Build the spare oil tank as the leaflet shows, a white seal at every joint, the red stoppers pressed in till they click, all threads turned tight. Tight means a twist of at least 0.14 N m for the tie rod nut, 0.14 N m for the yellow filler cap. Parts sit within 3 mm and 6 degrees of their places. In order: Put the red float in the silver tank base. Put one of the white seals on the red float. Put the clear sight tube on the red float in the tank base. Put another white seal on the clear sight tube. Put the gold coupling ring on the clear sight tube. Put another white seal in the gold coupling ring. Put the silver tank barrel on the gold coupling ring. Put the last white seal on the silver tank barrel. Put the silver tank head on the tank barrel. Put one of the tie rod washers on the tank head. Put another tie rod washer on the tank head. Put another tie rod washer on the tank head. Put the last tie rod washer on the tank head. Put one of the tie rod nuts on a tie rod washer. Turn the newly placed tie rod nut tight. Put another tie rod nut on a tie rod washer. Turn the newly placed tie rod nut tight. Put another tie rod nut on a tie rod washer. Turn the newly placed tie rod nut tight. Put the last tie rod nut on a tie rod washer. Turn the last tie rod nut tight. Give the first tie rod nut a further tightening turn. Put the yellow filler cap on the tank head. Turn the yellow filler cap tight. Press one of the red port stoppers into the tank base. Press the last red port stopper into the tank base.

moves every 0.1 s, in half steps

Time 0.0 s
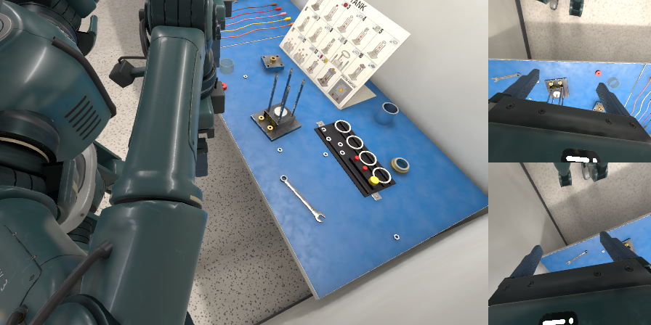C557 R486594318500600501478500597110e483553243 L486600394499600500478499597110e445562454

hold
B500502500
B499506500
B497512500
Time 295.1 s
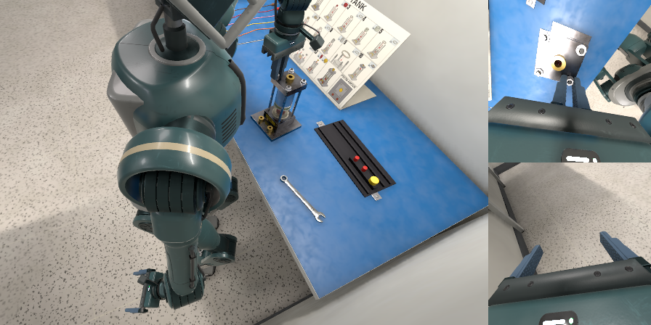C557 R417776281418557502502500600110e478671271 L533624404500600500422500437012e515570477

L500500497500616500500e509512502
L500500497500616500500
L500500497498616499500
L500500497498616499500e506512502
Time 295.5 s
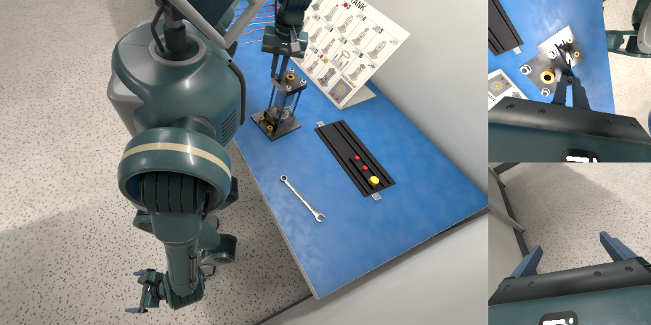C557 R417776281418557502502500600110e478671271 L533624404500600501403500525012e517573477

L498500499498616499500
L498500499500616500500
L498500499500616500500e508512499
L497500498500616500500
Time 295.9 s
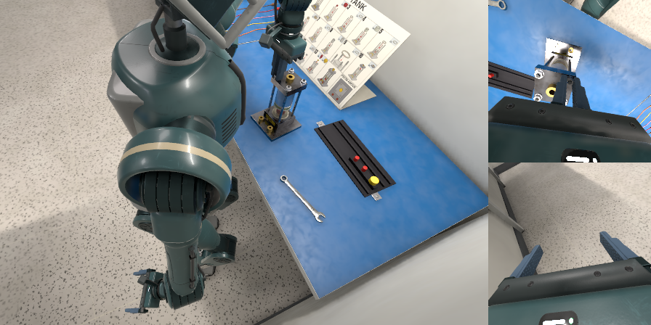C557 R418776281418557502502500600110e478671271 L533624404500600500453500588012e519576477

L497500498500616500500
L497500498500618500500e507512501
L497500498500618500500
L497500498500616500500
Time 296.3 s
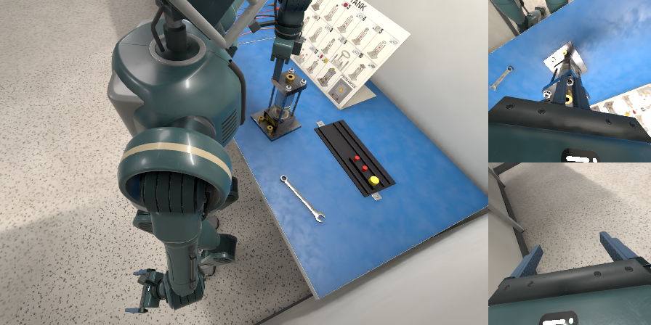C557 R417776281418557502502500600110e478671271 L533624404500600501535500594012e520579477

L497500498500608500500e507510501
L498500499500570500500
L498500499500528500500
hold
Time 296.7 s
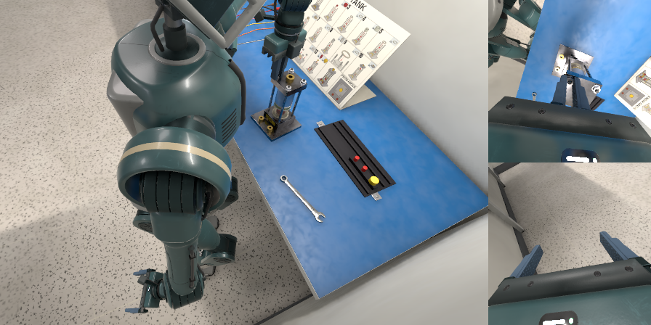C557 R418776281418557502502500600110e477671271 L533624404500600501576500565012e521580477

hold
L498500499500498500510
L498500499500488500507
L498500499500450500500
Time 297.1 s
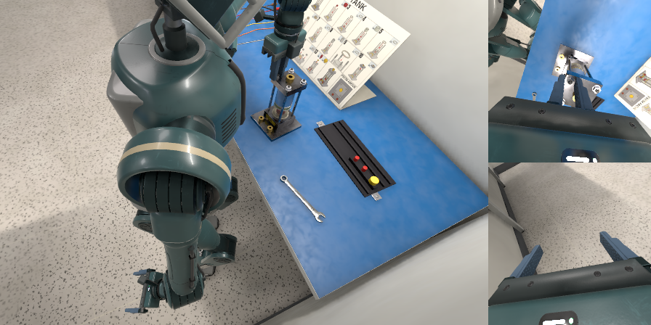C557 R417776281418557502502500600110e477671271 L533624404500600501575500566019e521580477

L500500500500410500500
L500500500499388502500e489484501
L500500500499384502500
L500498500500384500500
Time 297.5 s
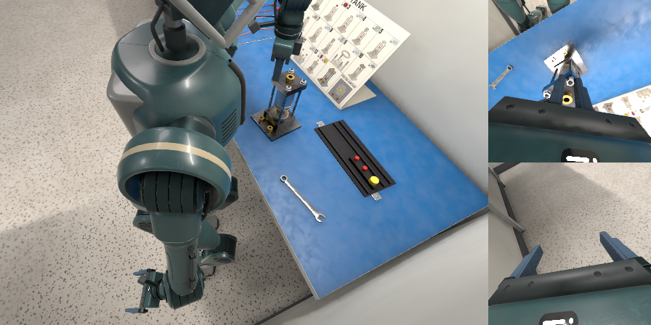C557 R417776281418557502502500600110e477671271 L533624404500600500512500599019e520578477

L500500500500384500500
L500500500500384500500e490484500
L500500500500384500500
L500498500500384500500
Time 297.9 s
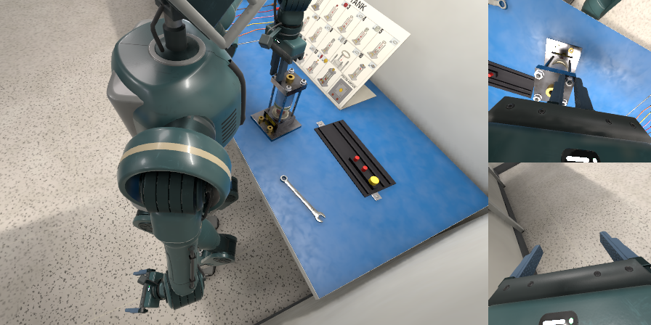C557 R417776281418557502502500600110e478671271 L533624404500600501435500576019e518575477

L500500500499384502500e490486500
L500500500499384502500
L500500500500384500500
L500500500500384500500e491484498
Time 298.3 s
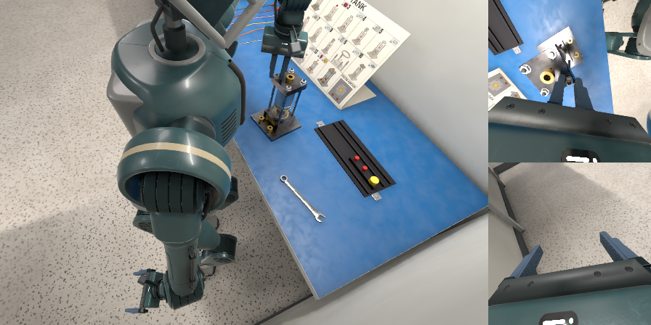C557 R417776281418557502502500600110e478671271 L533624404500600500400500503019e517572477

L500500500500384500500
L500500500500384500500
L500500500500384500500e490484497
L500500500500384500500
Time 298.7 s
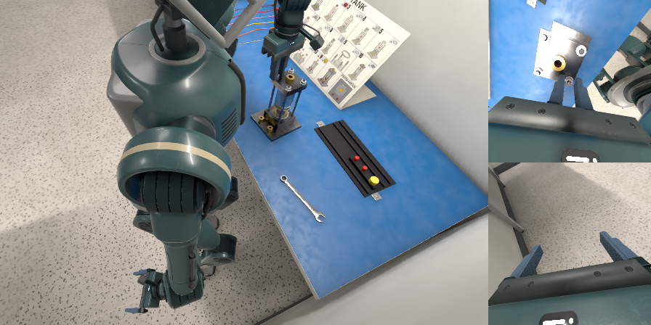C557 R417776281418557502502500600110e477671271 L533624404500600500423500436019e515569477

L500498500500384500500
L502498501499384502500e488484499
L502500501499384502500
L500500500500384500500
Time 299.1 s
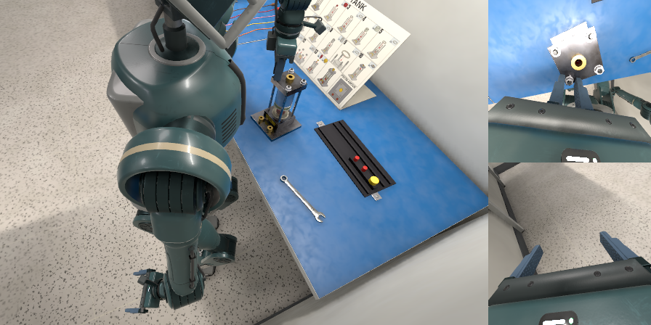C557 R418776281418557502502500600110e478671271 L533623404500600500506500400019e512566476

L498500499500384500500e488480496
L500500500500384500500
L500500500500388500500
L500500500500408500500
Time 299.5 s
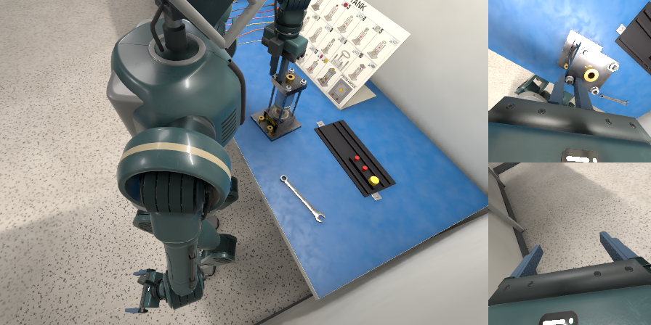C557 R417776281418557502502500600110e478671271 L533624404500600500571500430019e510562475

L500500500499432502490e490486497
L500500500499460502500
L500498500500488500500
L500498500500524500500
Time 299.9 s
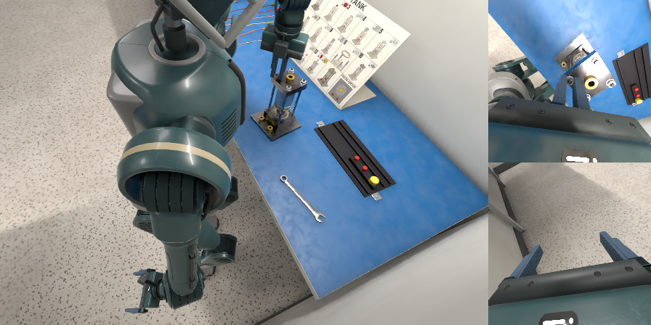C557 R417776281418557502502500600110e477671271 L533624404500600500594500465012e509560475

L500498500500554500500
L500500500500584500496
L500500500501604498500e509516507
L500500500501614498500
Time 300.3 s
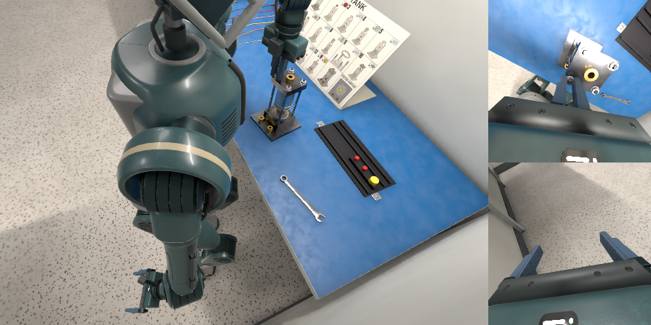C557 R417776281418557502502500600110e477671271 L533624404500600500562500422012e511563476

L500500500501616498500
L500500500500616500500e509516505
L500500500500618500500
L501500498498616499500
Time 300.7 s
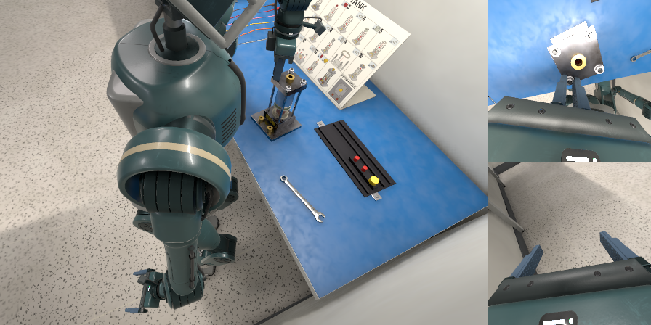C557 R417776281418557502502500600110e478671271 L533624404500600501484500401012e513567476

L501500498498616499500e508514503
L500500497498616499500
L500500497500618500500
L500500497500616500500e509514502
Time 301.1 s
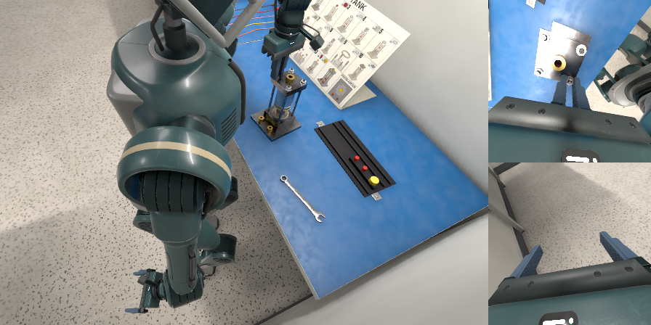C557 R418776281418557502502500600110e477671272 L533624404500600500422500437012e516570477

L500500497498616499500
L500500497498616499500
L500500497498616499500e507512501
L500500497500616500500
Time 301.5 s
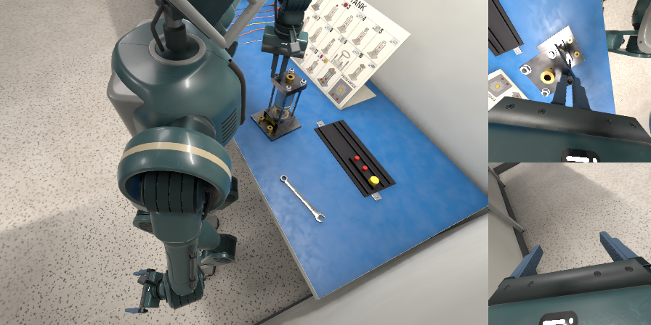C557 R418776281418557502502500600110e478671271 L533624404500600500403500526012e517573477

L500500497500616500500
L498500496498616499500e506512499
L497500498498616499500
L497500498500616500500
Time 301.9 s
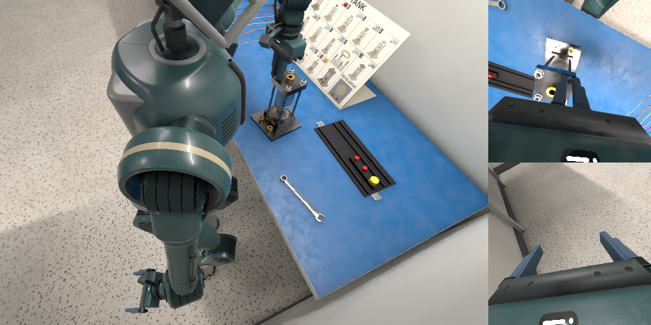C557 R417776281418557502502500600110e477671271 L533624404500600500445500583012e519576477

L497500498500616500500e507512501
L497500498500616500500
L497500498500616500500
L497500498500616500500e508512499
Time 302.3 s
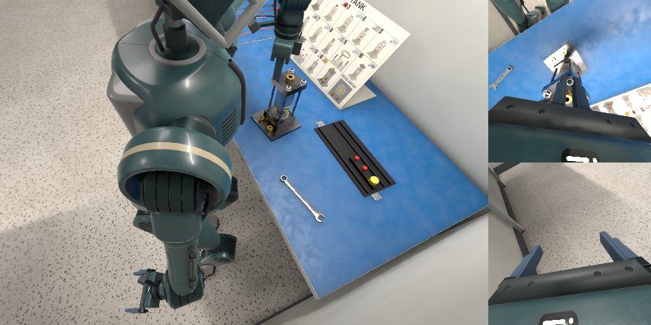C557 R418776281418557502502500600110e477671271 L533624404500600500534500594012e520579477

L497500498500610500500
L497500498500570500500
L498500499500528500500
hold
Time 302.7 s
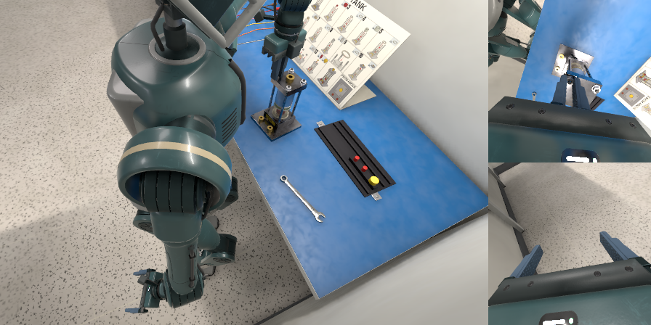C557 R417776281418557502502500600110e477671272 L533624404500600500576500565012e521581477

hold
L498500499500498500510
L498500499500488500507
L498500499500450500500e494490501
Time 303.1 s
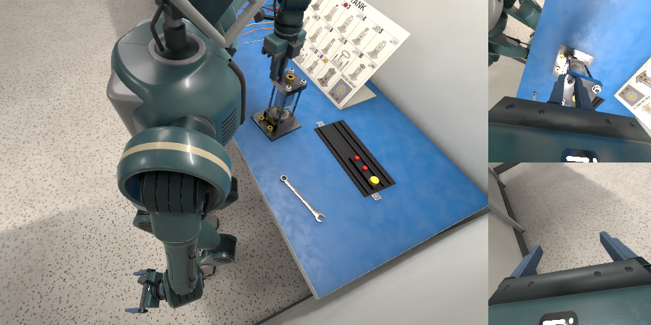C557 R417776281418557502502500600110e477671272 L533624404500600500576500565019e521581477

L500500500499410502500
L500498500499388502500
L500498500499384502500e491484498
L500500500502384501500
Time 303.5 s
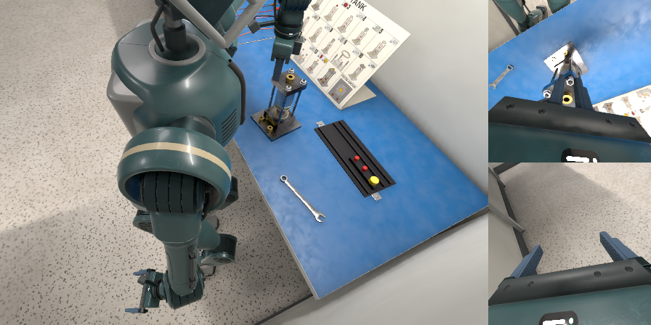C557 R417776281418557502502500600110e478671271 L533624404500600500522500597019e520578477

L500500500500384500500
L500500500500386500500e492486501
L500500500499384502500
L500500500499384502500
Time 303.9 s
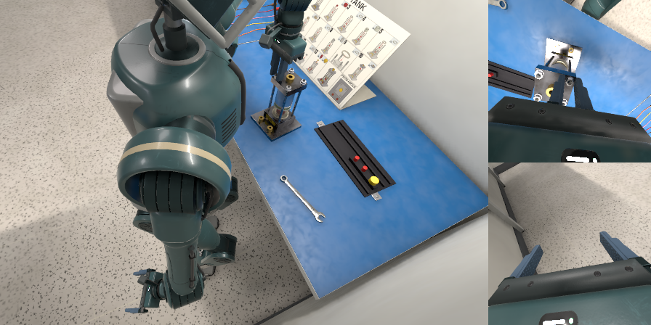C557 R418776281418557502502500600110e477671271 L533624404500600500443500582019e518575477

L500500500500384500500e490484500
L500500500500384500500
L500500500500384500500
L500500500499384502500e490486500
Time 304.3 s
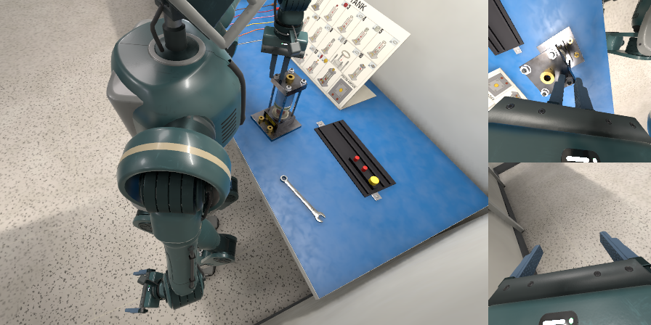C557 R417776281418557502502500600110e477671271 L533624404500600500401500513019e517573477

L500500500500384500500
L500500500500384500500
L500500500500384500500e491484498
L500500500499384502500
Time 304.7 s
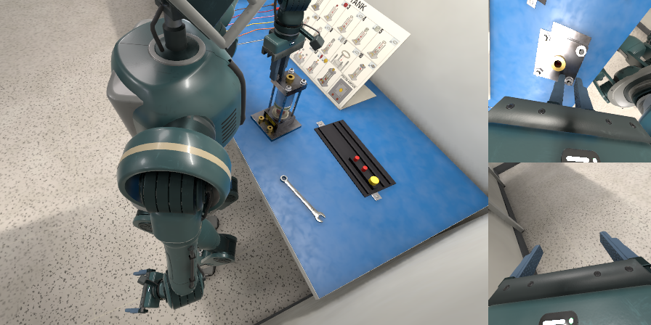C557 R417776281418557502502500600110e477671271 L533624404500600500430500428019e515569477

L500500500499384502500
L500500500500384500500e488482496
L502498501500384500500
L500498500500384500500
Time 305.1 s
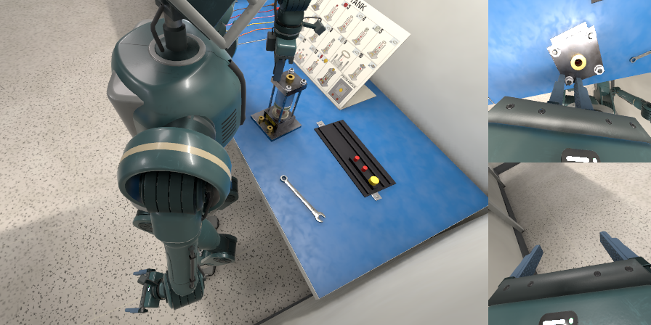C557 R417776281418557502502500600110e478671271 L533624404500600500506500400019e512566476

L500500500499384502500e490482497
L500500500499384502500
L500500500500388500500
L500500500500406500500e489482494
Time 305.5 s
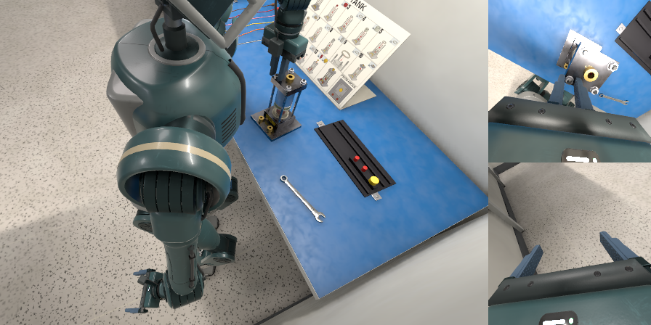C557 R417776281418557502502500600110e477671271 L533624404500600500578500437019e510563476

L500500500500432500490
L500500500500462500500
hold
L500500500500522500500
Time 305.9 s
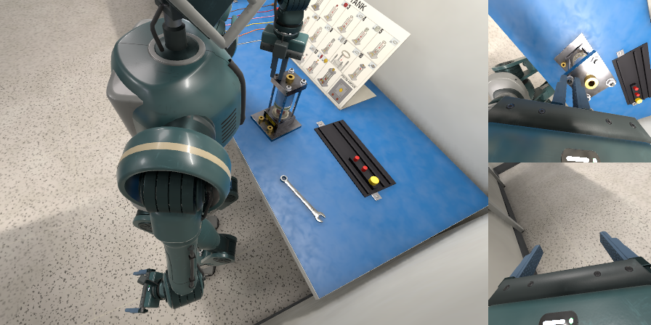C557 R417776281418557502502500600110e477671271 L532624404500600500594500465012e509560475

L500500500500554500500
L500500500500586500496
L500500500500604500500e510516503
L500500500500614500500
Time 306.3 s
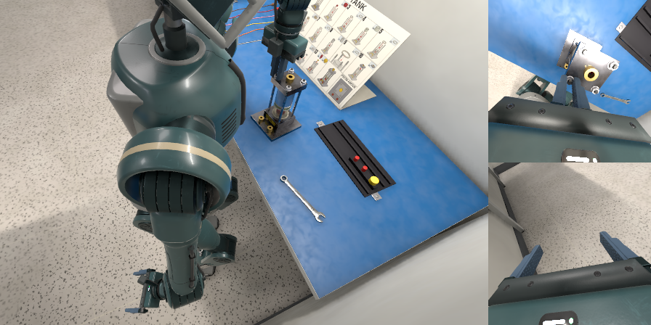C557 R417776281418557502502500600110e477671271 L532624404500600500562500422012e511564476

L500500500501614498500
L500500500501614498500e509514502
L501500498501614498500
L501500498500616500500
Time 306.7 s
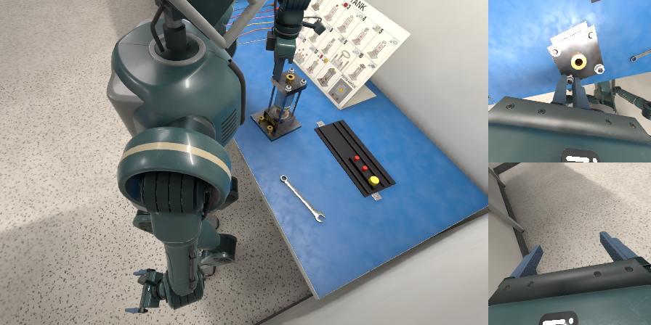C557 R417776281418557502502500600110e478671271 L532624404500600500485500401012e513567476

L501500498500616500500e510512500
L501500498500616500500
L500500497498608499500
L500500497498570499500
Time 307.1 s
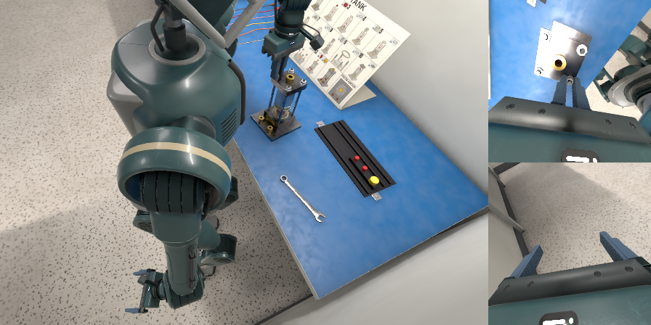C557 R418776281418557502502500600110e478671271 L533624404500600501418500443012e515570477

hold
hold
L500500497500500500500
hold
L500500497500498500510
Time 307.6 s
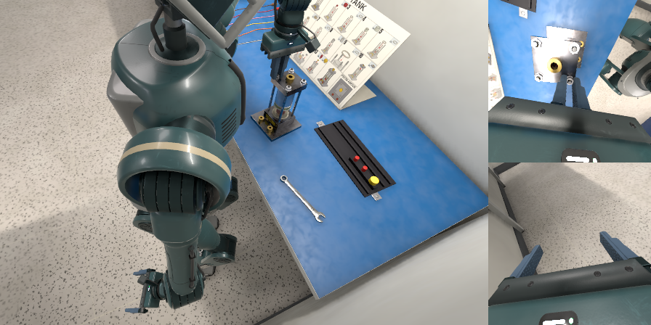C557 R417776281418557502502500600110e477671271 L533624404500600501411500454012e516571477

L500500497500496500507
L500500497500488500500
L500500500500452500500e493490499
L500500500500412500500
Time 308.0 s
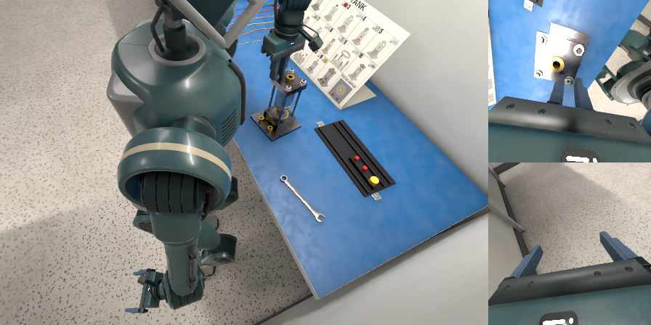C557 R417776281418557502502500600110e478671271 L533624404500600501424500435019e515570477

L500500500500392500500
L500500500499392502500e488484499
L500500500499410502500
L500498500500432500488
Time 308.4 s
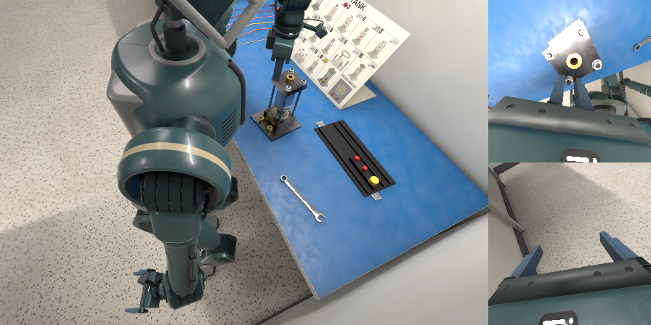C557 R418776281418557502502500600110e478671271 L533624404500600500478500402019e513567476

L500500500500462500500
L500500500500488500500
L498500499500522500500
L498500499500554500500
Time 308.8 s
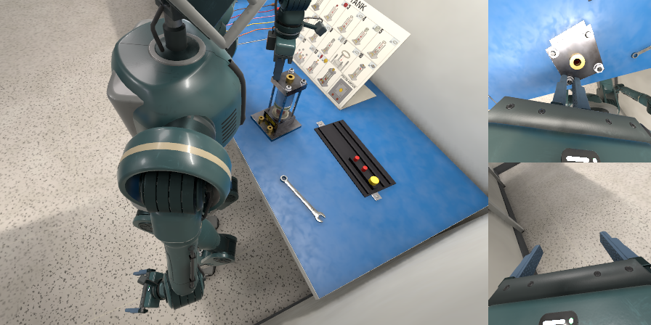C557 R417776281418557502502500600110e478671271 L533624404500600500489500401011e513567476

L498500499500584500500e506510502
L498500499500604500500
L498500499500614500500
L498500499498618499500e507514501
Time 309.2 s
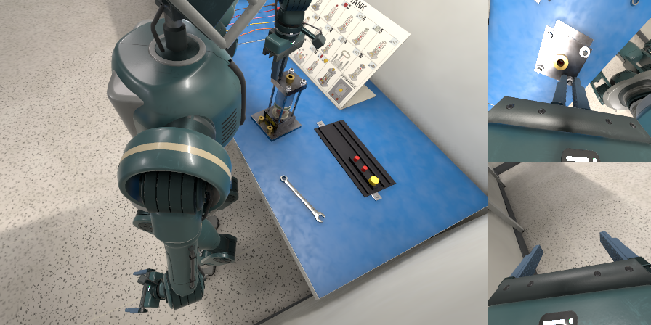C557 R417776281418557502502500600110e478671271 L533624404500600500430500429011e515570477

L498500499498618499500
L498500499500614497500
L498500499501602498500e509512502
L498500499500586500500
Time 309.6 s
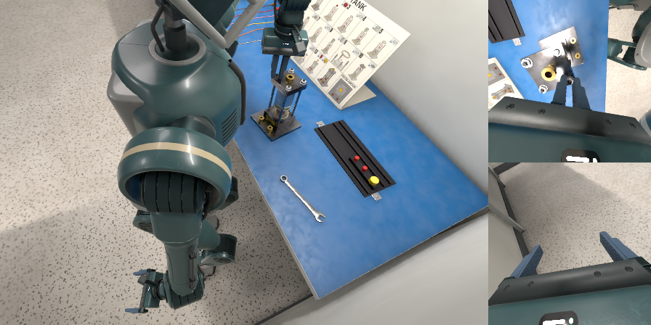C557 R418776281418557502502500600110e478671271 L533624404500600500400500499012e517572477

L498500499500570500500
L498500499500556500500
L498500499500534500500
hold
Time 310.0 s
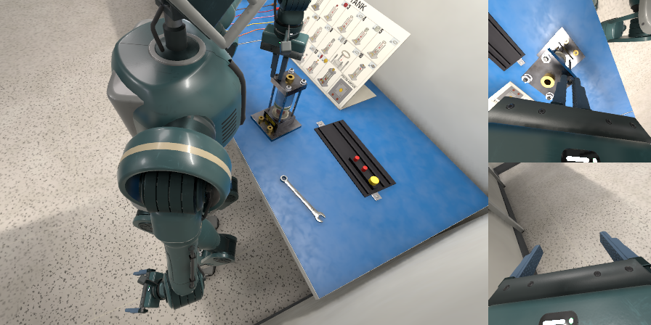C557 R417776281418557502502500600110e478671271 L533624404500600500407500537012e518574477

hold
L498500499500502500510
L498500499500502500507
hold
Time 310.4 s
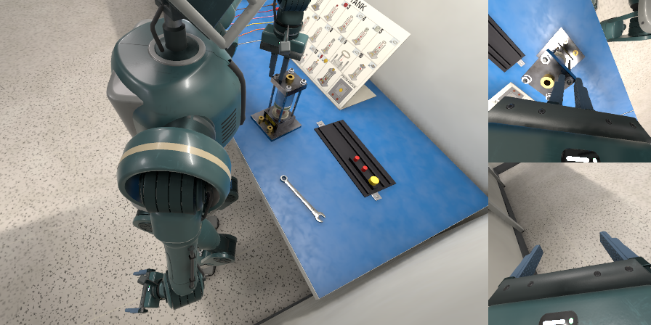C557 R417776281418557502502500600110e478671271 L532624404500600501407500538019e518574477

hold
hold
hold
L502484497499506502500e497488498
L506468492500512500503
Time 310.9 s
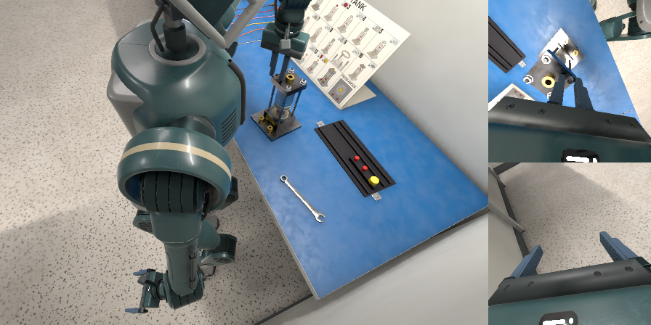C557 R418776281418557502502500600110e478671271 L533622404500600500409500541019e517573477

L514472475500520500500
L523488460500528500500
L531498453500534500500
L530502455500532500500
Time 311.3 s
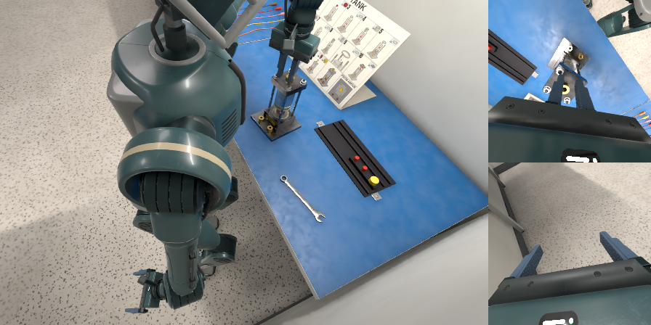C557 R417776281418557502502500600110e477671271 L538619396500600500419500559022e524569471

L520508468500524500500
L511516483500516500500
L504522495500510500500
L501522498
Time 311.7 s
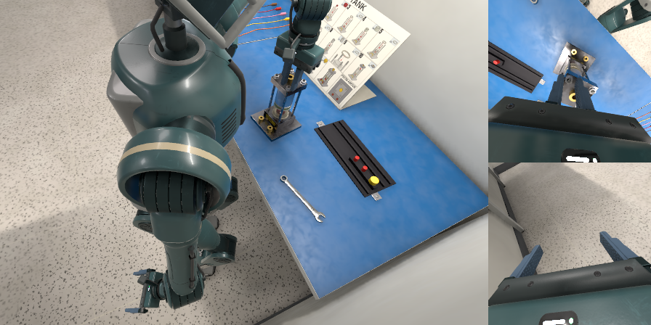C557 R417776281418557502502500600110e477671271 L540622392499600500425499567022e530569466

L500514500498502499500
hold
hold
hold
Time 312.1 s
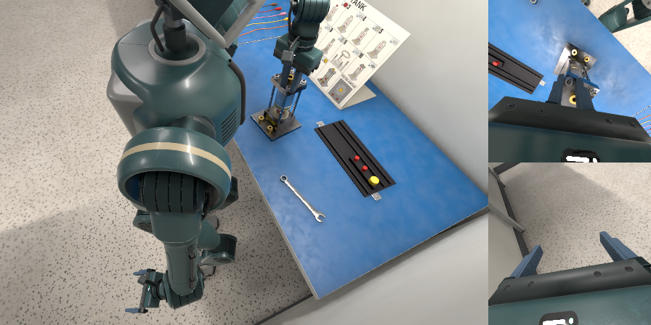C557 R417776281418557502502500600110e477671271 L540624392500600500426500567022e530570467

L500500500500500500485
hold
hold
hold
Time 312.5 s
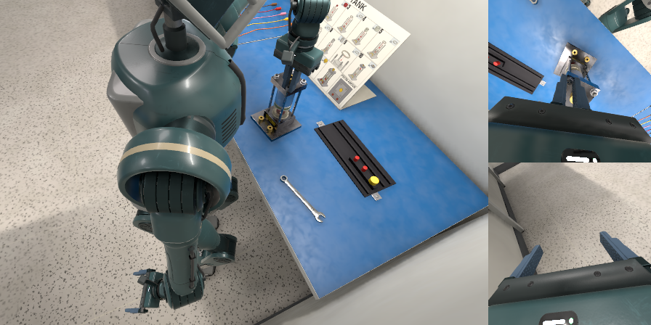C557 R417776281418557502502500600110e477671271 L540624392500600500426500567012e530571467

L499500502502508501500
L499500502502544501500e502500497
L499500502500584500500
L500500500501606498500
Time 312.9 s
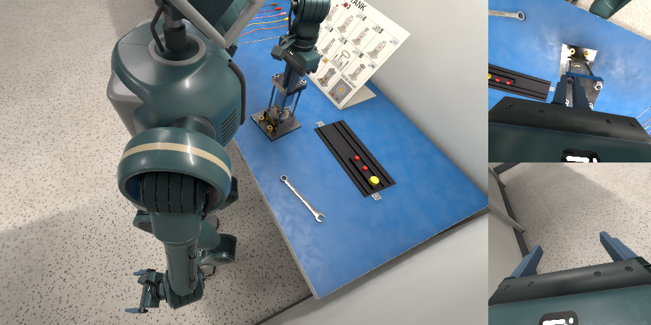C557 R417776281418557502502500600110e477671271 L540624392500600500458500591011e530571467

L500500500501610498500e511518499
L498500499501610498500
L498500499500608500500
L500500497500598500500e508512496
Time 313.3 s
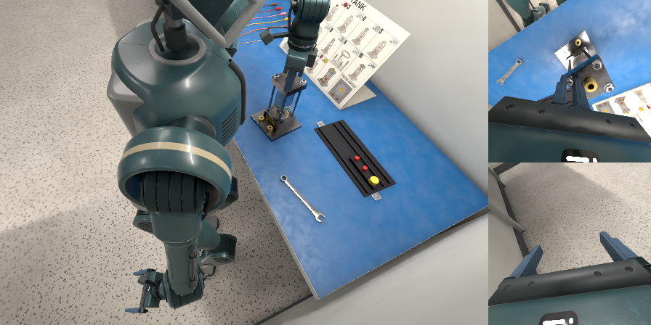C557 R418776281418557502502500600110e477671271 L540624393500600500525500597011e533576467

L500500497500582500500
L500500497500566500500
L498500496500554500500
L498500496500532500500
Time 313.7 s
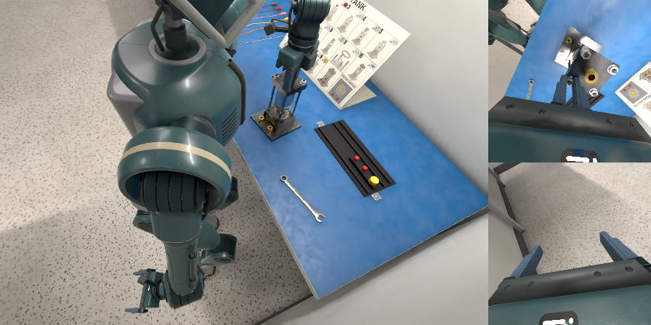C557 R417776281418557502502500600110e477671271 L540624393500600501569500572012e534578466

hold
hold
L498500496498502499510
L498500496498502499507
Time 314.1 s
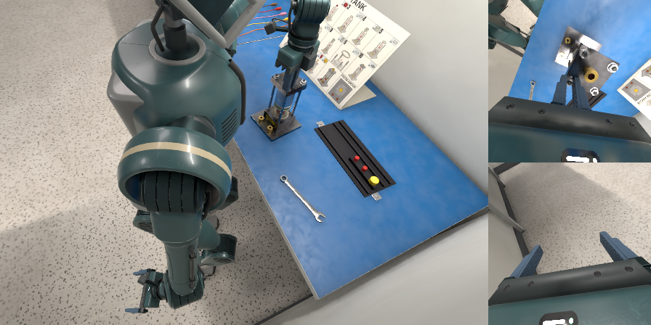C557 R418776281418557502502500600110e478671271 L540624393500600501570499571012e534578466

hold
hold
hold
hold
L501478496500498500519
